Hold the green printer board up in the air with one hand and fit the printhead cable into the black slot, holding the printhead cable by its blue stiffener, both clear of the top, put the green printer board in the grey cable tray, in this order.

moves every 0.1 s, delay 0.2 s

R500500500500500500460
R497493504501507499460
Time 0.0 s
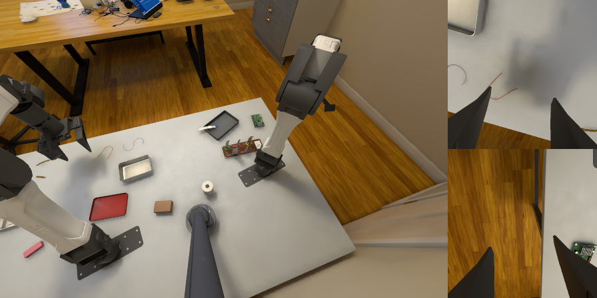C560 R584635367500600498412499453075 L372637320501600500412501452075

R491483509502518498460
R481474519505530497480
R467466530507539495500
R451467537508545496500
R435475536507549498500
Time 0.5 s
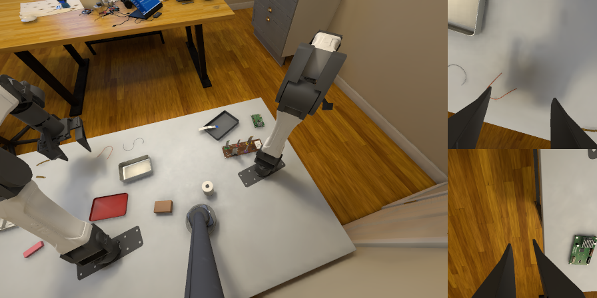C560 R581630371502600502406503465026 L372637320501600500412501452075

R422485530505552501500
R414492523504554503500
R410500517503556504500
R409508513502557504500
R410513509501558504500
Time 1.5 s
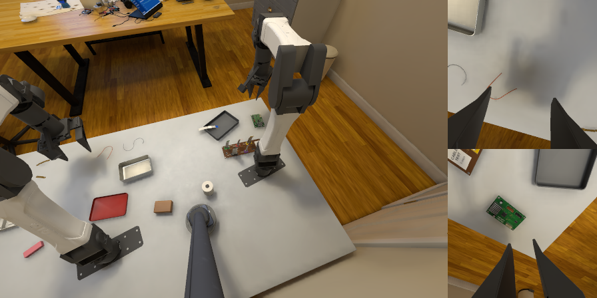C560 R528628383504600507416500554026 L372637320501600500412501452075

R424523495506552504500
R430528491506547504500
R441537488504539502500
R454546484501531500500
R470547483499523498500
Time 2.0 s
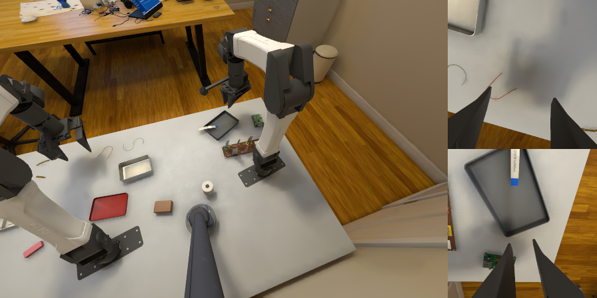C560 R501638377504600506450497586026 L372637320501600500412501452075

R484543483498516497500
R494536488498511497500
R499526493499508497500
R500516498
hold
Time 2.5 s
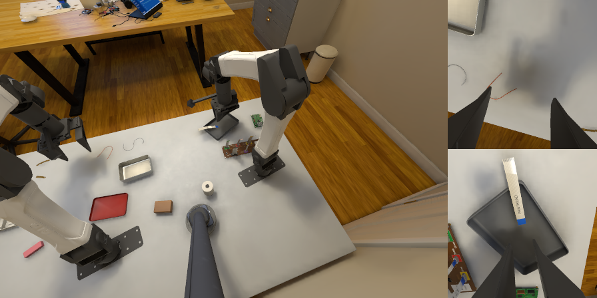C560 R496649371507600502462501593026 L372637320501600500412501452075

hold
R499508501
R498510502500501497500
R496514501500501496500
R494519501500501495500
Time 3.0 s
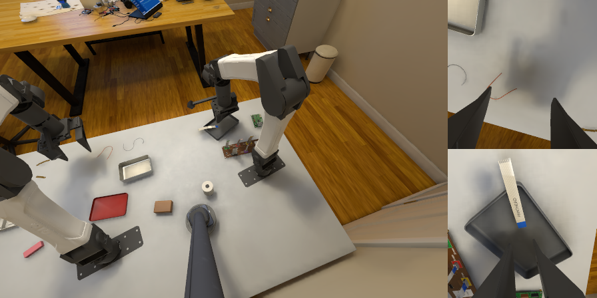C560 R495650372507600503465499594026 L372637320501600500412501452075

R493522500499501495500
R494524500499500495500
R496523499
R498522499499501496500
R500520498
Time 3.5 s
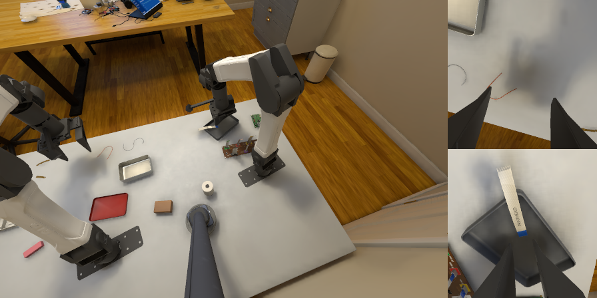C560 R493654372511599502464502593026 L372637320501600500412501452075

R502518497499501497500
hold
hold
hold
hold
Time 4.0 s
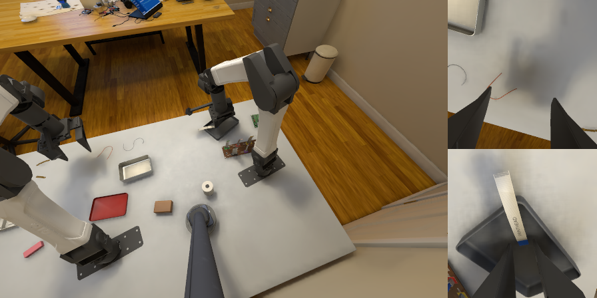C560 R493658371512599501465504593026 L372637320501600500412501452075

R502508499
R502509499
R502510500499500497500
R502511500
R502512500
R502511500499500497500
R501510501
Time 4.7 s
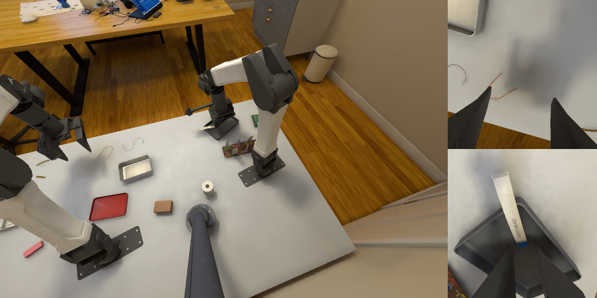C560 R493659371513599501465504593026 L372637320501600500412501452075

hold
R501508500
hold
R501506500499500498491
hold
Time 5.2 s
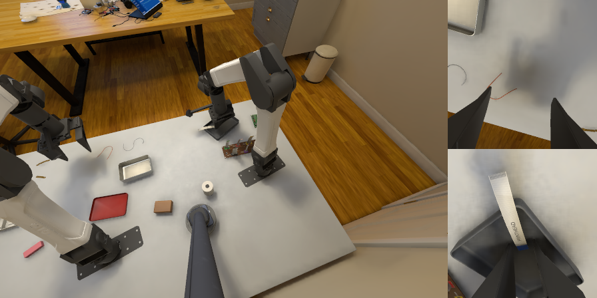C560 R493661372514599500465505593026 L372637320501600500412501452075

R501506499499500498494
hold
hold
R501505500500500499495
hold
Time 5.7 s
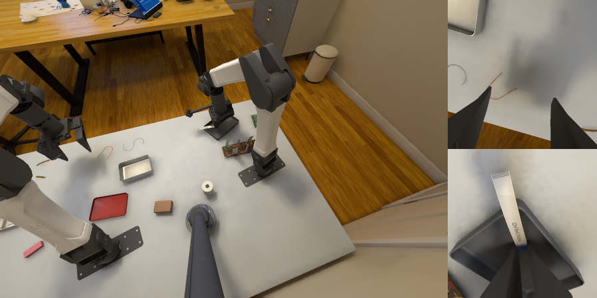C560 R493661371514599500465505593012 L372637320501600500412501452075

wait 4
R507484494498500496500
R511464490497500495500
R503446494502497495500
R488434499509492497500
R467450488514482498500
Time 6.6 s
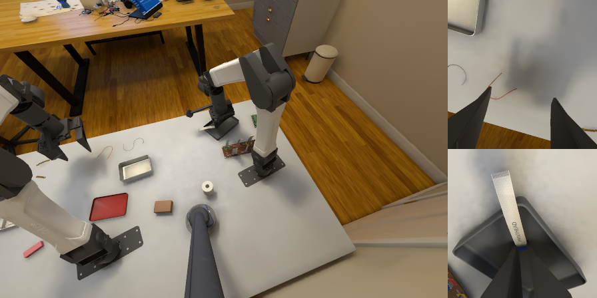C560 R495658370517599497465509593012 L372637320501600500412501452075

R452478468514472496504
R449508448511466493500
R453528438509466491500
R465537444507470492500
R479543454505477492500
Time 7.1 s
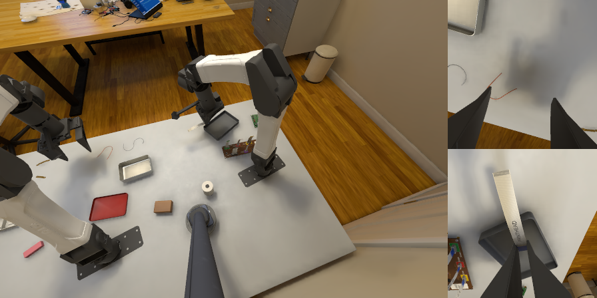C560 R480647360515598516439497579012 L372637320501600500412501452075

R491539469504485493500
R497532482504491496500
R499526493
R501521499503499498500
R501519502
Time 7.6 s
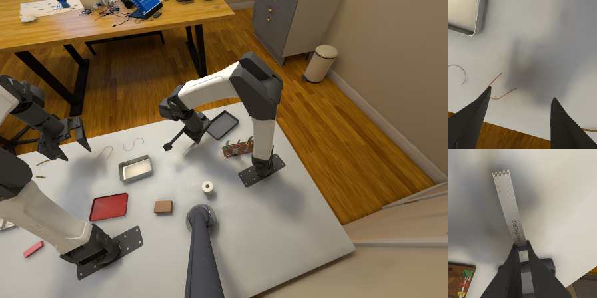C560 R475658347518596522423500563012 L372637320501600500412501452075

R501517502
R502515501501500498500
R504514500
hold
hold
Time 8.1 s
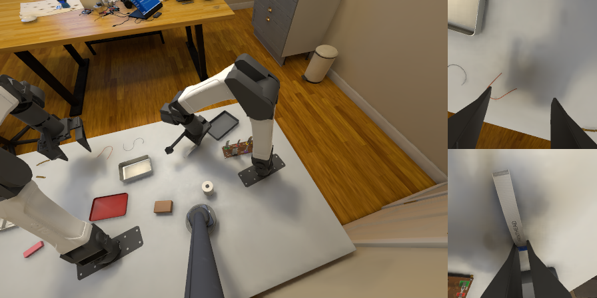C560 R475662347518596523423500563012 L372637320501600500412501452075

R504509500
hold
R504509500500500498510 L500499502500500500460
R503507500 L498493511503502501460
R506505497499500497500 L498485523506505503464
R511504495498499495500 L503476542511509504500
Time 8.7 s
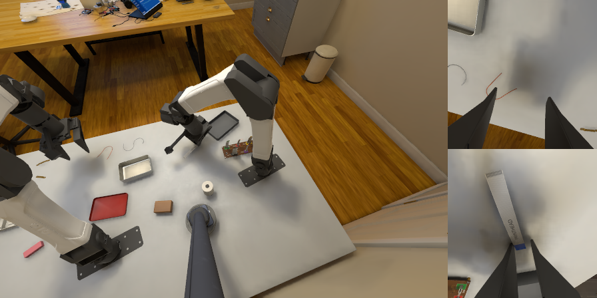C560 R474662348517596524423498563022 L372637320501600500412501452040

R516500492496497493500 L513470560515515505500
R514484492493492494500 L532473570515521505500
R511465493490486497500 L551479572514526504500
R512447502487478501500 L567487568512529503500
R509430517487472509500 L578494562510531502500
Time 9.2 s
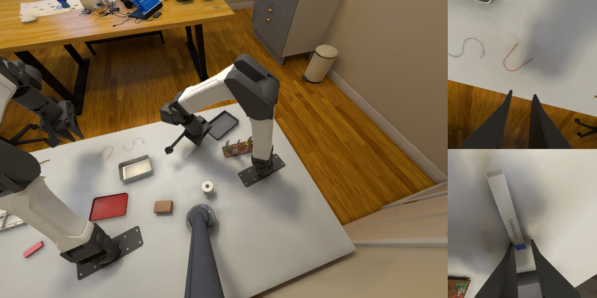C560 R476661347520595522421503561022 L376627338494598518407501464026

R517424534490468517500 L586500553509531501500
R533428544493464519540 L591504546508531500500
R551443547498460518540 L595508539507531500500
R564458546503457517535 L598511534507530500500
R571468546510455515500 L600513528507530500500
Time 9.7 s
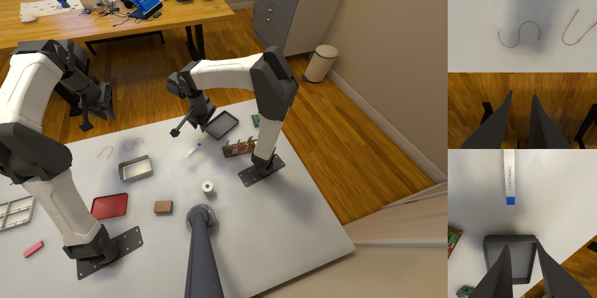C560 R482641359502599517410494543055 L404625355501596529400501498026

R574477546517453513500 L601516520506530499500
R578485545524452509500 L600524510504529499500
R579491546531453505500 L598531502503529499500
R582497546538455499500 L597536497503528499500
R586503544542458493500 L596542491502528499500
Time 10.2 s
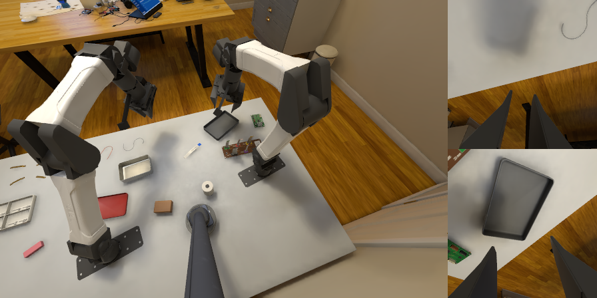C560 R508632375481594527403478508068 L437628360511594532405501530026

R586511537542465488500 L593548485501526500500
R582519529538473484500 L587548483502525499500
R569530517530480485500 L573541479503521499500
R554539507522485487500 L555532477503517498500
R534541499514489491500 L535528478502512499500
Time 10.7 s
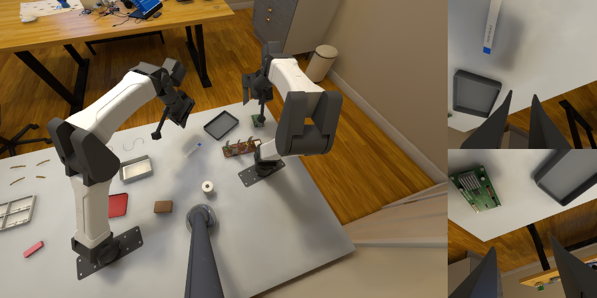C560 R540638384479581555403492475068 L469641352520594528419500558026

R518538495508491494500 L519522482501508499500
R507525497 L509510490
R502512501
hold
L504486505
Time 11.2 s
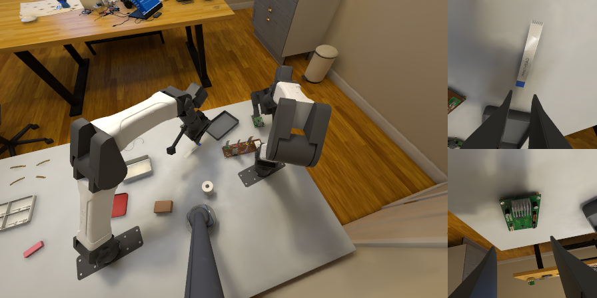C560 R546650381480580557405499469068 L475652345520595522423501564026

R501499505 L504489505505501497500
R498504505502499501500 L504504506504500499500
R496510506 L506520507503499501500
R494515508502499502500 L507527507
R491521508 L507530507503499502500
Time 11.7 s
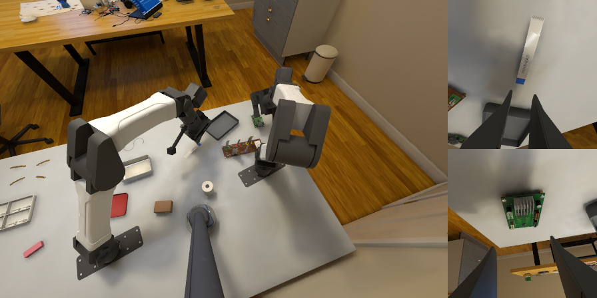C560 R546649382480578560405501467068 L476651346522594525423501564026

R490524505501499502500 L507532504502500502500
R490524503501498502500 L505533500500500502500
R492522502500499502500 L503530497499500502500
R495520500 L501525497
R496517499
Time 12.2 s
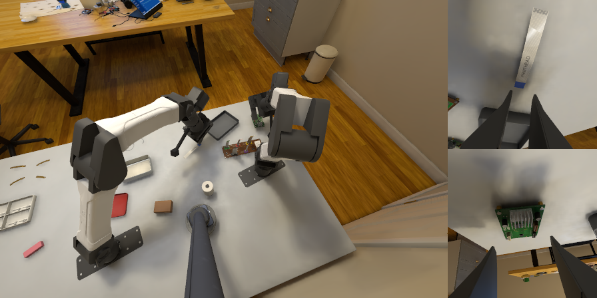C560 R544656383478578559406500465068 L477657348521594528423498564026

R496515498499500501500 L501516498
hold
hold
hold
hold
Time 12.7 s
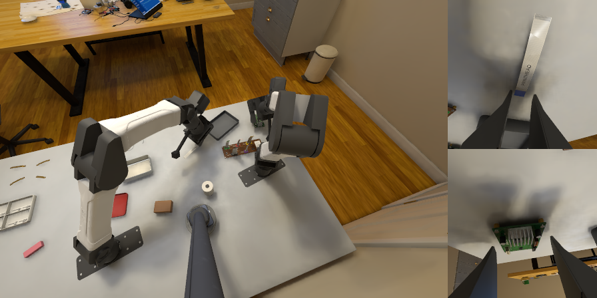C560 R544660383478578558406499465068 L477659348521594528423498564026

R498506500500498500500 L502511497
R499507501500497499500 L503511497500500501500
R500509500499496498500 L503512497
R500509499 L503513496
R500509499498496498500 L502513495499499501500
R499508498 L501513496
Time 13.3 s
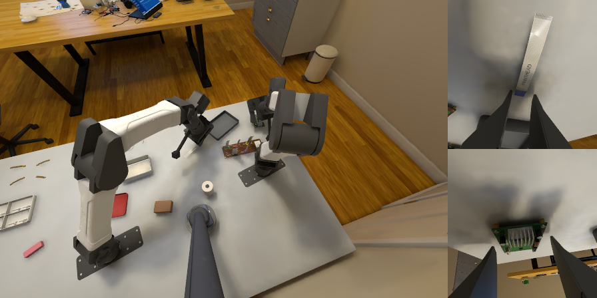C560 R544660383477578558407499464068 L478660347521594528424498564026

hold
R499506499
R499506499499497499486 L500511496499499501491
hold
hold
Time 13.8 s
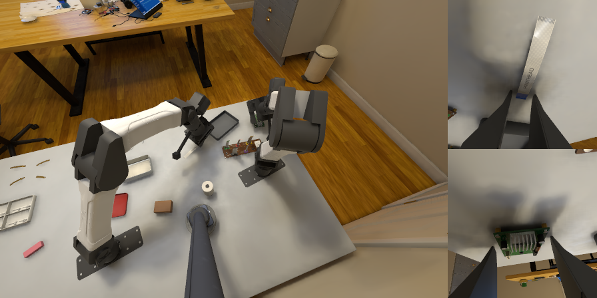C560 R544661383477579557407500463066 L478660347521594528423498564026

L499511498
R500506498499498499486 L499511498499499501495
hold
L498511498499499501497
R501506498
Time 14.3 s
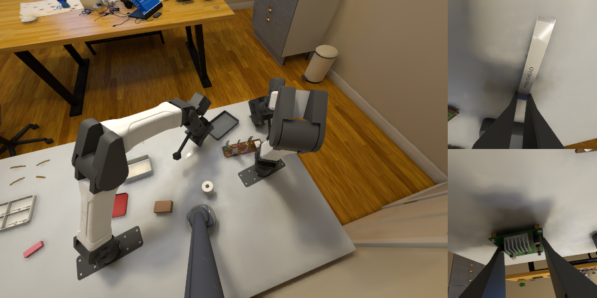C560 R543661383476579557407499462049 L478660347522594528423499564012

R501506498499499499490 L498511498499500501496
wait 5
R501493493494503499500 L498498491492492498500
R501480490489508500500 L498486485484485494500
R499465494486514499500 L496473489479474488500
R495449503486518499500 L493461498475464482500
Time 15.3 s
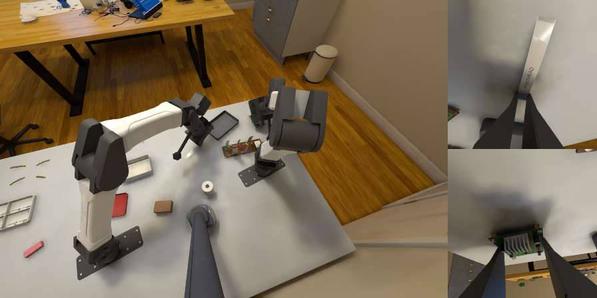C560 R543661383477580556407499463049 L478660346522594527422500563012

R481437513491520497500 L487457510474455478500
R466435517494521496500 L480460515471449476500
R448445512496521497500 L475467515468446476500
R435457506498522497500 L476470513465446475500
R429470500500523498500 L477471513464446473500
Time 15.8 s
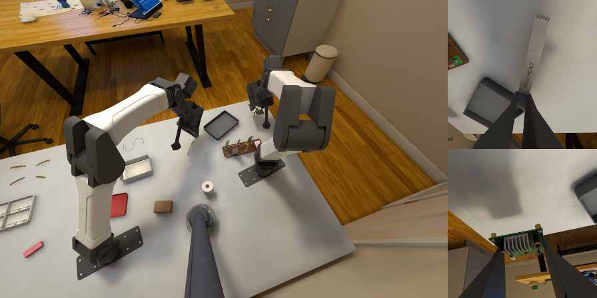C560 R536641389485583554403499474049 L473645352534592521408529525012

R426478496503524499500 L479469514464446472500
R421481495508524502500 L478465516464447470500
R416481495514523506500 L476460520464447469500
R413483489517522510500 L475448523466448467500
R413485483519521513500 L473437524468449466500
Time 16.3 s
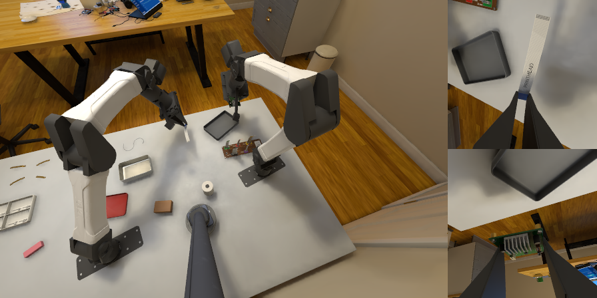C560 R507633387491581558401500485049 L463634359549586517422551463012

R414487476521519516500 L472439525468450465500
R417488471521516518500 L471444524468452465500
R424493464520513518500 L472449521470456467500
R433499460519510518500 L476451515474461470500
R442500459516507517500 L490456505480470475500
